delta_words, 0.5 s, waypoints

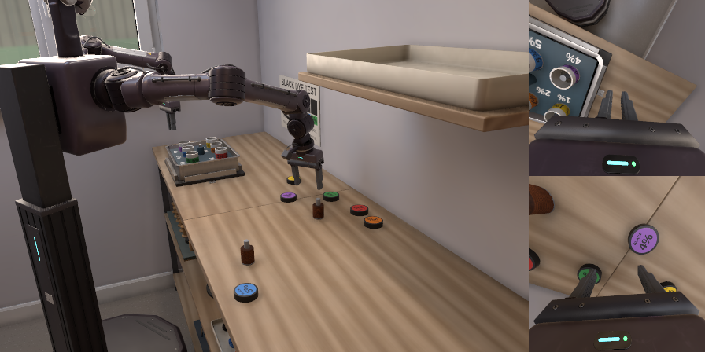R 116 533 1405, 10 99 14, -81 0 59, 75. L -428 440 1941, 0 100 0, -62 0 79, 15. Base. Camera 587, -2 33 94, 100 6 0

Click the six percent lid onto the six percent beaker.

R up 1 near 1 tipaway 0 L left 1 up 1 near 1 tipaway 0 B513516452
